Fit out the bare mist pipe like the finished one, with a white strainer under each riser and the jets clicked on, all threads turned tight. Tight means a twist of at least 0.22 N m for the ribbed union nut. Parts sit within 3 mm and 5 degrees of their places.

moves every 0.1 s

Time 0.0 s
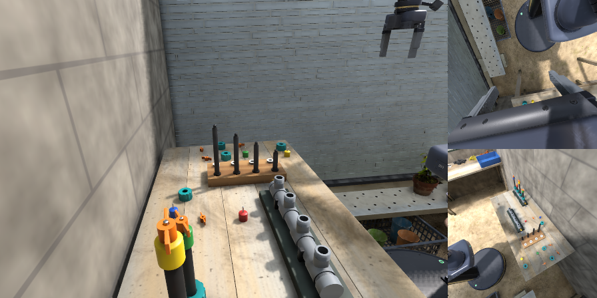C523 R643518474500600499517499401110e693447406

hold
B504499499
B513496498
B525493496
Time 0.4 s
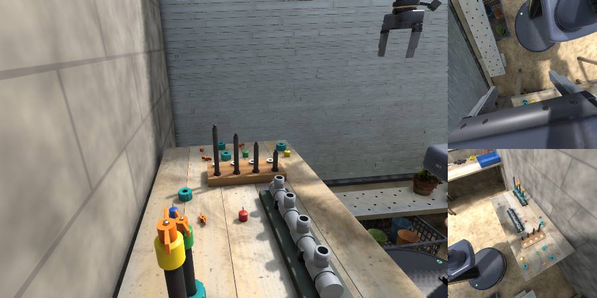C523 R640517474500600500516500401110e690447406

B537490493
B548487491
B555484490
B559483490
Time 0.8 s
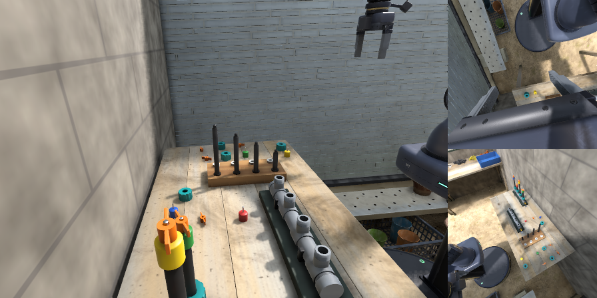C523 R619518478500600499514499401110e670447409

B560482489
B558483489
B554484490
B548486492
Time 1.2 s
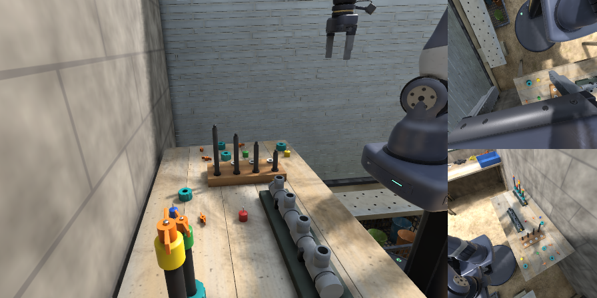C523 R595518484500600499511499401110e643447413

B538489493
B527493495
B515496497
hold
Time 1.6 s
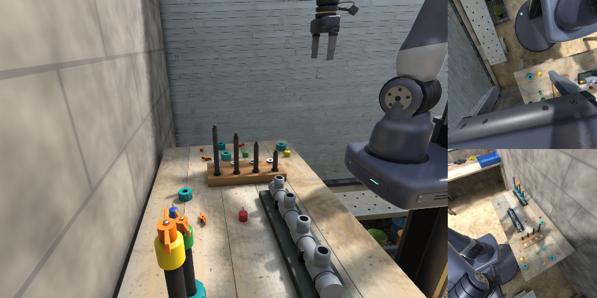C523 R585518486501600499509499400110e630447415

hold
hold
hold
hold
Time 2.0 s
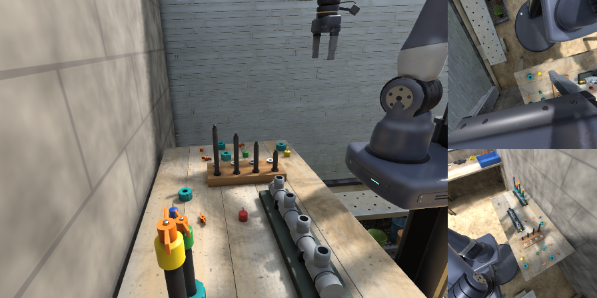C523 R586518486500600499509499400110e631447415

R496505496
R490511490500500500460
R482520482500500500460
R474529475500500500460
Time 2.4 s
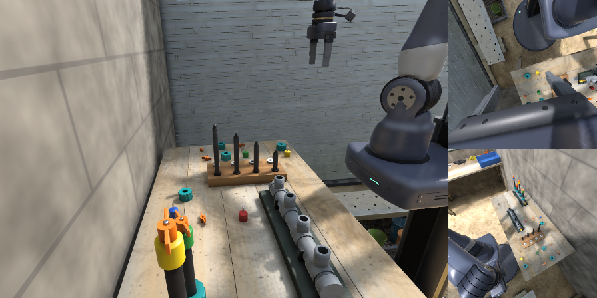C523 R580524481501600500509500400092e631447415

R469535470500500500460
R467537467500500500460
R467538467500500501460
R466538467500500501466
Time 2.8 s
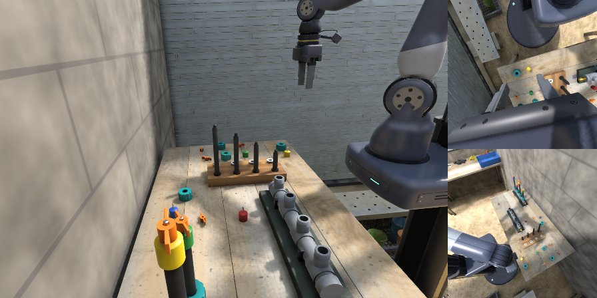C523 R566540467501600500509500400056e629447420

R466537467
R466538466
R467538466
R466538467
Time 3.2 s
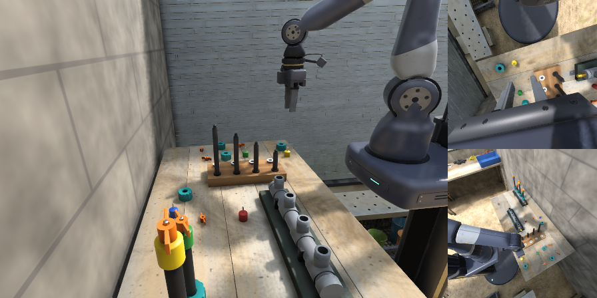C523 R551557453501600501509500400036e616448427

R466537467
R468535468
R473530473
R478524479
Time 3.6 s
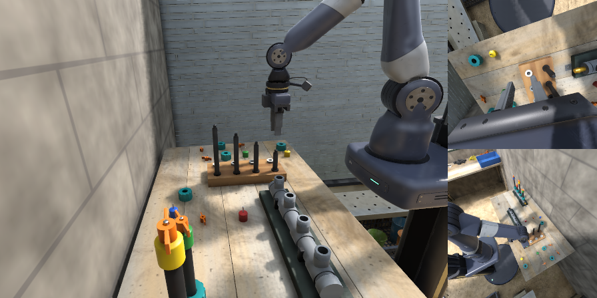C523 R538571441501600501509501400036e598452428

R485517486
R491510492
R496504496
hold
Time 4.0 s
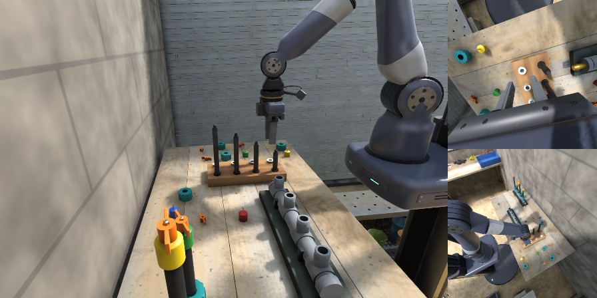C523 R534575437501600500509500400036e591454428

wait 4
R501499501
hold
hold
hold
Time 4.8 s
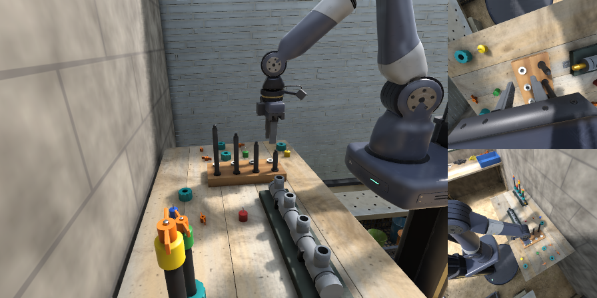C523 R534575437501600500509500400036e591454428

R501507501
R502516501
R502527501499500500500
R501533500
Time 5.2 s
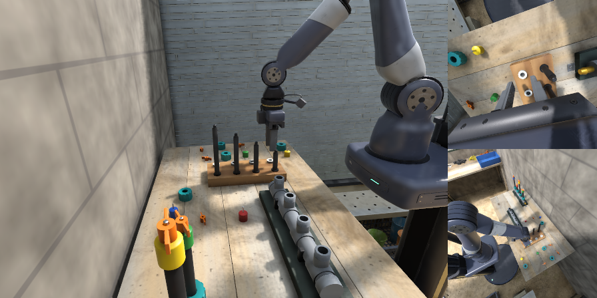C523 R535584438501600500509499400036e587456429

R501531500
R501524500
R501516501
R500510501
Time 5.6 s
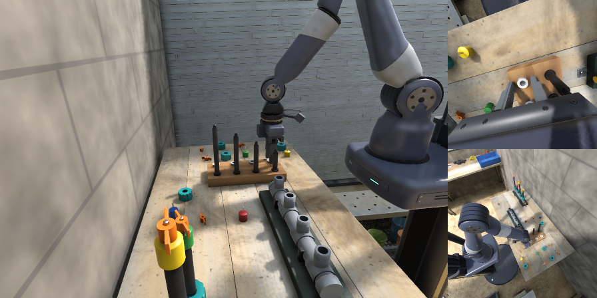C523 R535593438501600499509499400036e578461430

R500504500
hold
hold
R501499501500500500481
hold
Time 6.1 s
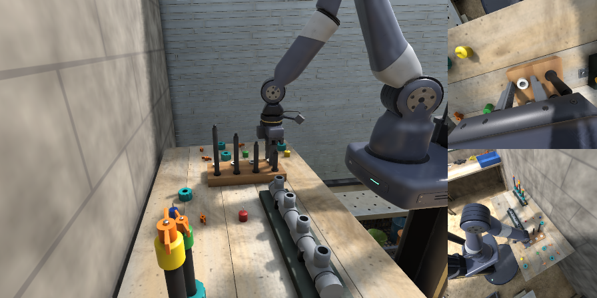C523 R535594438501600500509499400034e577461431

R500500500
R500500500
hold
hold
R501500500500500500494
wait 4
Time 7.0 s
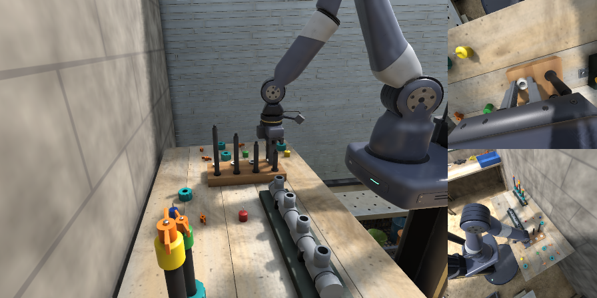C523 R535594438501600500509499400022e577461431

R500493500
R500485500
R501476500
R501469499
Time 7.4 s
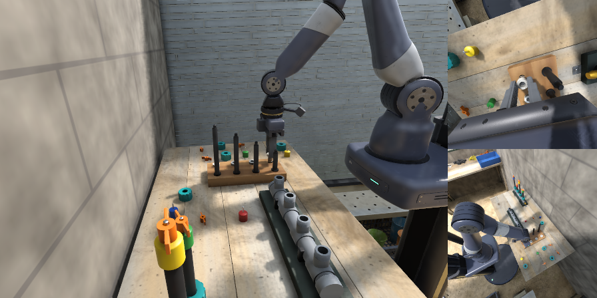C523 R535586438501600500509499400022e582459430

R500459494
R500452486
R500456473
R500469461
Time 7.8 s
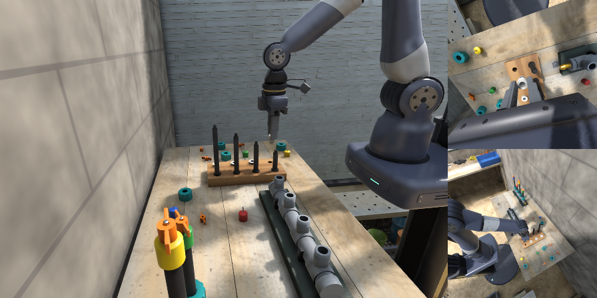C523 R534568429500600500509500400022e596452425

R499485450
R498498442
R499508440
R499511443
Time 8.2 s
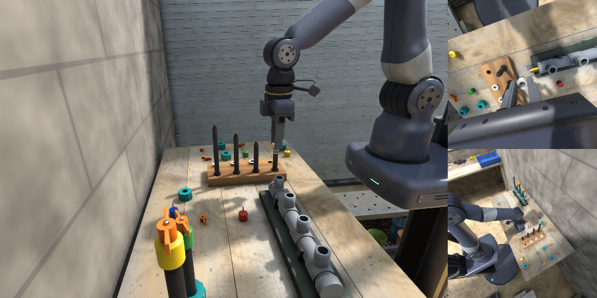C523 R533568405501600501509501400022e596452418

R499511450
R499509459
R500506473
R500504484
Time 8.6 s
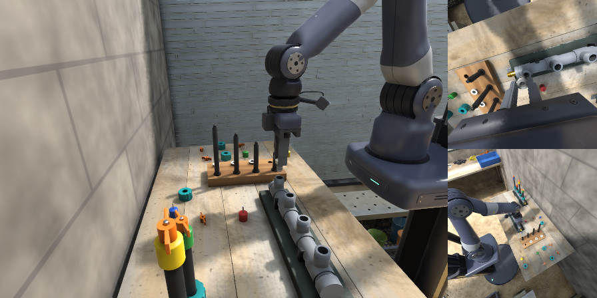C523 R532571389501600500509500400022e591455410

R500502493
hold
hold
hold
R500506500500499500500
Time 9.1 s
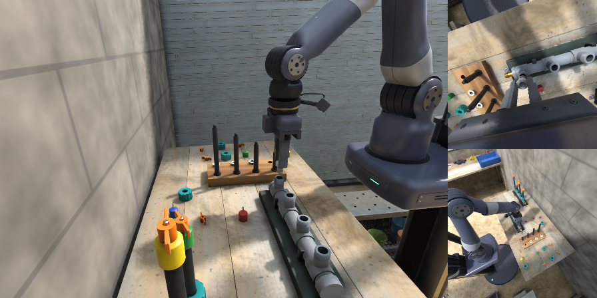C523 R532571388501600500509500400022e591455410

R499513500
R499517500
R500516501
R501512501
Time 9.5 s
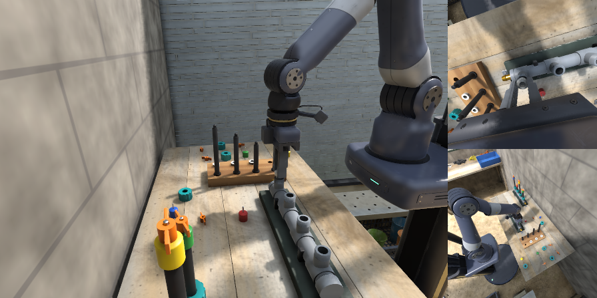C523 R531579388501600500510500401022e586457408

R501507501
R501503500
hold
hold
hold
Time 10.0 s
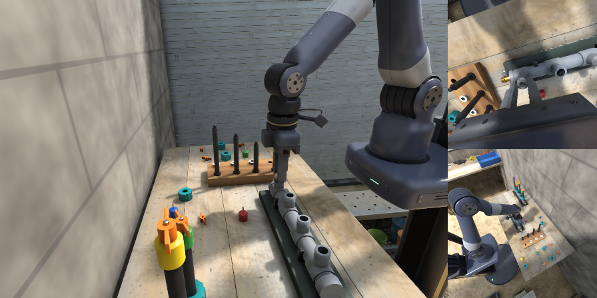C523 R531580387501600500510500401022e585458407

R500500501500500500514
hold
hold
hold
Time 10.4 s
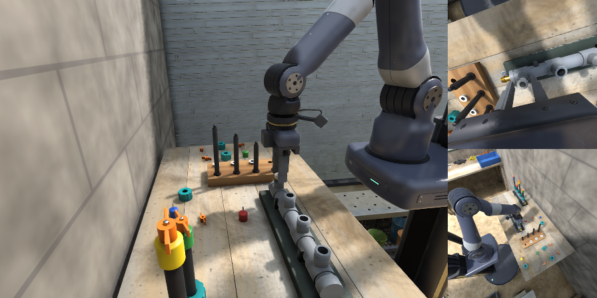C523 R531580388501600500510500401036e585458407

R501496501
R501489501
R499482507500505500500
R496476518500512500500
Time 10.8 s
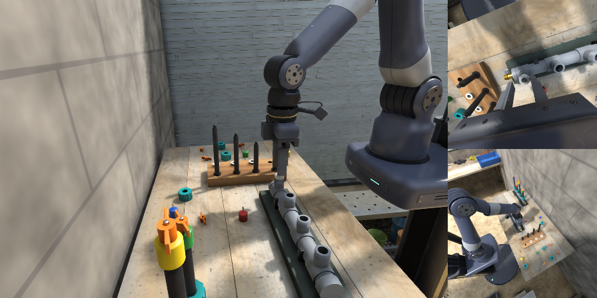C523 R531575390501600500505500400036e587457409

R492476531500520500500
R489479540500527500500
R488482545500532500500
R488484545500534500500
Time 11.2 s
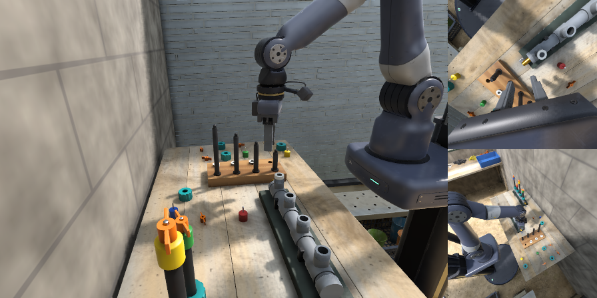C523 R527566407501600499464500407036e592454416

R488486546500533500500
R487489548501532500500
R488497546501527500500
R489507541501520500500
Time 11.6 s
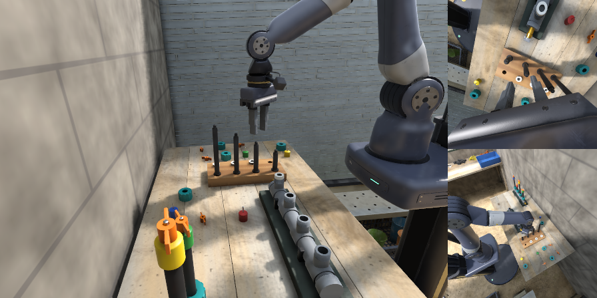C523 R522563426501600499428500431036e591454423

R491520533500512500500
R493535526
R496542517
R498540508
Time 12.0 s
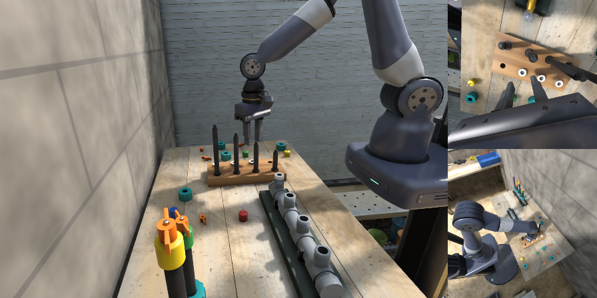C523 R520578436501600499423500436036e581459428

R500531503
R501520501
R501511500
hold
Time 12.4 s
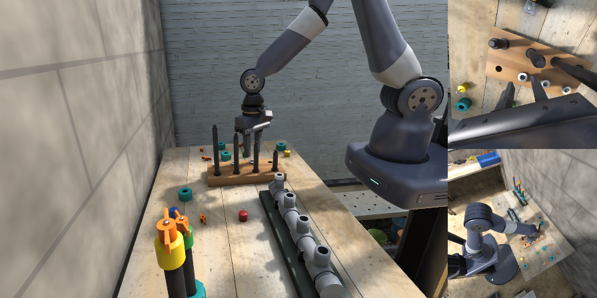C523 R520586437501600499423500436036e575463429

hold
hold
hold
R501505500
R501511500501500501500
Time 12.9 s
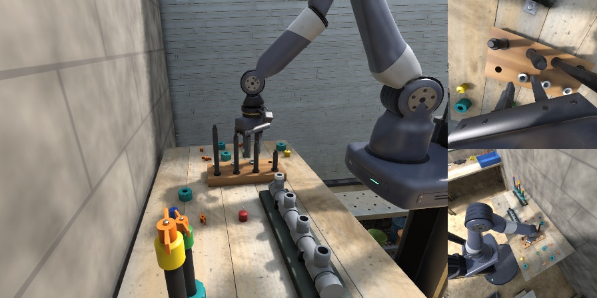C523 R520588437501600500423500436036e574463429

R500515500
R500515500
R500513500
R501507500
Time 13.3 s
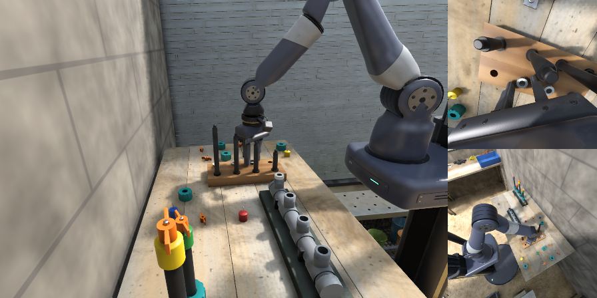C523 R520594436500600500423500436036e570466429

R501503500
hold
hold
R501499501500500500480
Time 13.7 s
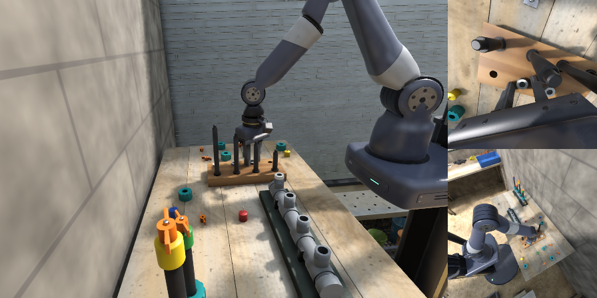C523 R520594436500600500423500436036e570466430

hold
hold
hold
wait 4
R500492500
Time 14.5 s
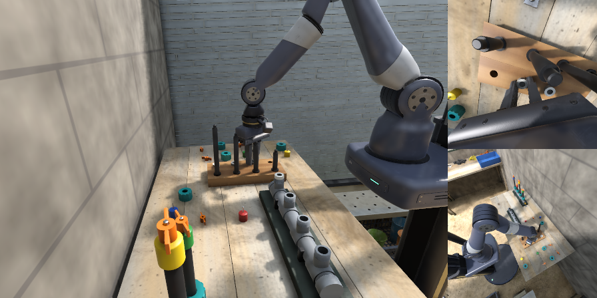C523 R520594437500600500423500436022e570466430

R500484500
R501475500
R501467500
R501455498
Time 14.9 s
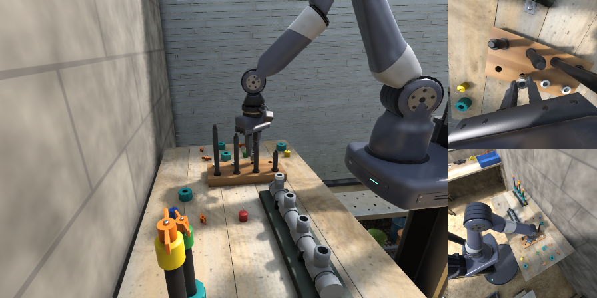C523 R520584436500600500423500436022e576462429

R502446495
R505445484
R508451470
R511466455
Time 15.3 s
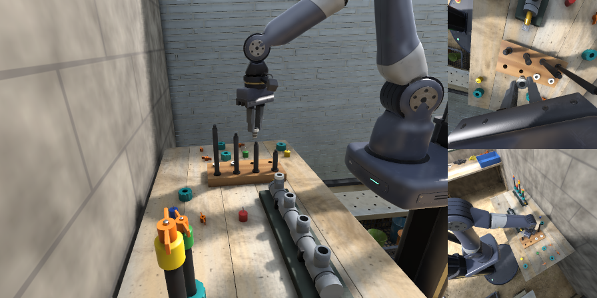C523 R521561429500600501423500436022e591454425

R513483445
R514498440
R515506440
R515510440
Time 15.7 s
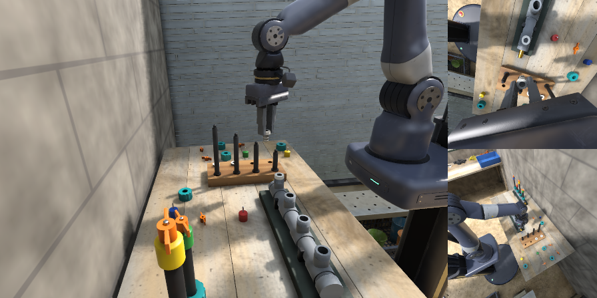C523 R526558404500600501423501436022e596452417

R515511439
R514512440
R513514443
R511518452
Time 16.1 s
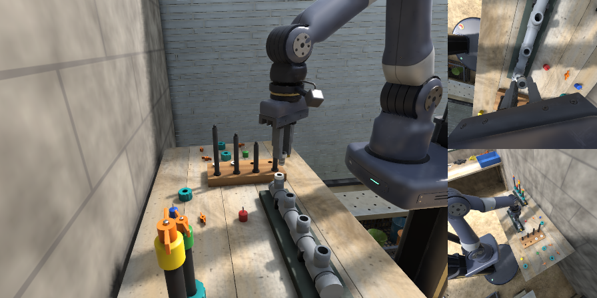C523 R531563378500600501423501436022e593454407

R509521465
R505519481
R502514493
R501508499
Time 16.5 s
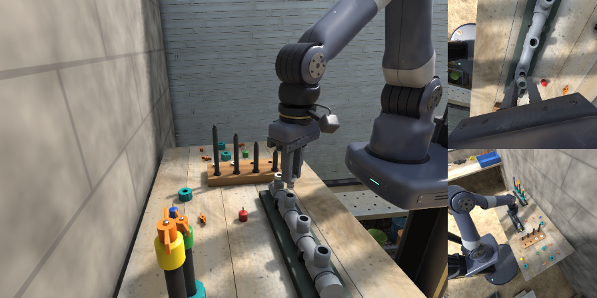C523 R533571368500600501423501436022e589457401

hold
hold
hold
R500505501
R500512500499501499500
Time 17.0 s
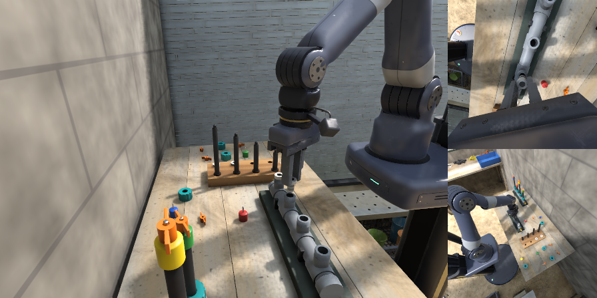C523 R533572368500600501423501436022e589458400

R500517500
R500516501
R501512501
R501507501
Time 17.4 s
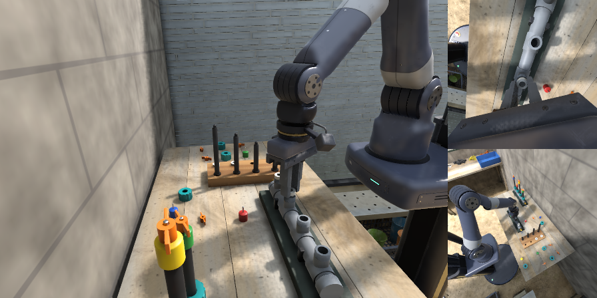C523 R533579368501600500423501437022e585460398

R500503501
hold
hold
R501499501500500500514
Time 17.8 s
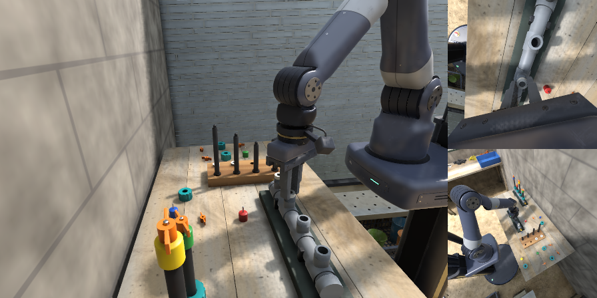C523 R533580368501600500423501437022e584461398

hold
hold
hold
hold
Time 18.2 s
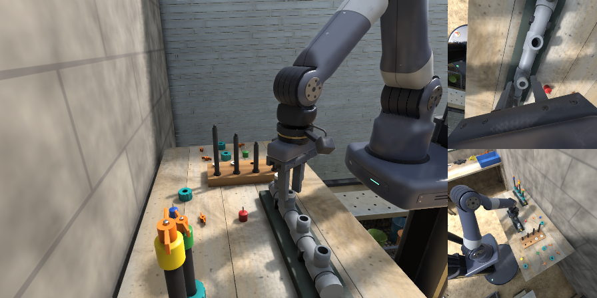C523 R533580368501600500423501437036e585461398

R500492501
R499484503
R493477515
R487473530
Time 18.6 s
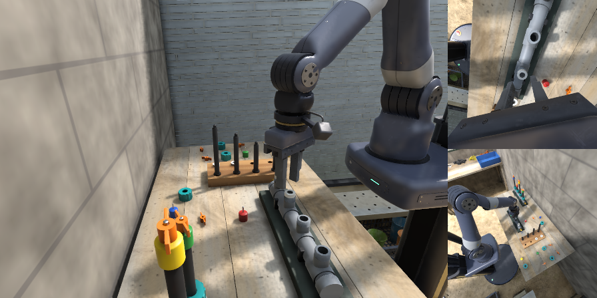C523 R531573372501600500423501437036e587458401

R480473545
R477477553
R475480556
R475480555
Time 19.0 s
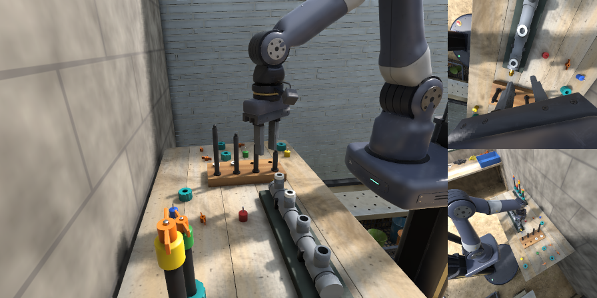C523 R522563394501600499423500437036e589455411

R475480556
R474481557
R475484556
R475491555
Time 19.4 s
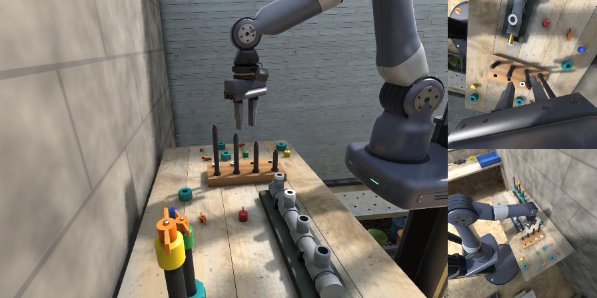C523 R511555419501600499423500437036e587456420

R478507550
R481524541
R487542527
R493553515
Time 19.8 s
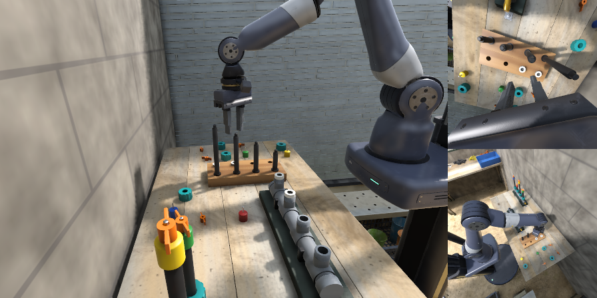C523 R505569434501600499423501437036e577461427

R498551506
R501542501
R501529500
R501517500
